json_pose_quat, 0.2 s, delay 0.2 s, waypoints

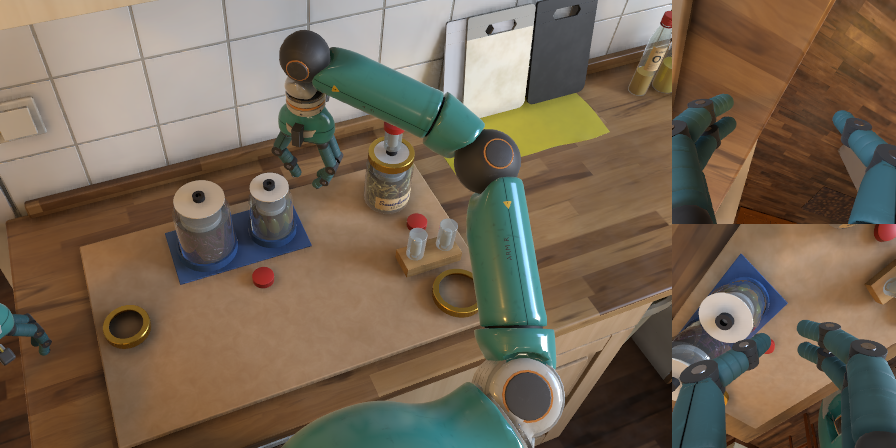R 559 -101 198, -1 -1 -100, -65 -76 1, 24, tips 0 -21 145, 12 20 147, -12 20 147. L 451 428 69, 0 -1 -100, -43 90 -1, 91, tips 0 55 146, 12 -53 147, -12 -53 147. Base. Camera -185 160 1021, 59 -25 -77, -37 -93 2
{"right": {"position": [0.559, -0.101, 0.198], "rotation": [0.004, 0.938, -0.347, -0.003], "gripper": 0.024, "thumb": [0.000, -0.021, 0.145], "index": [0.012, 0.020, 0.147], "middle": [-0.012, 0.020, 0.147]}, "left": {"position": [0.451, 0.428, 0.069], "rotation": [0.000, 0.221, -0.975, 0.006], "gripper": 0.091, "thumb": [0.000, 0.055, 0.146], "index": [0.012, -0.053, 0.147], "middle": [-0.012, -0.053, 0.147]}, "base": [0.000, 0.000, 0.000]}

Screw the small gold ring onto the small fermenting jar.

{"right": {"gripper": 0.025, "index": [0.012, 0.020, 0.146], "middle": [-0.012, 0.021, 0.147]}, "left": {"rotation": [-0.001, 0.217, -0.976, 0.003], "index": [0.012, -0.054, 0.147], "middle": [-0.012, -0.054, 0.147]}, "base": [0.000, -0.016, -0.012]}
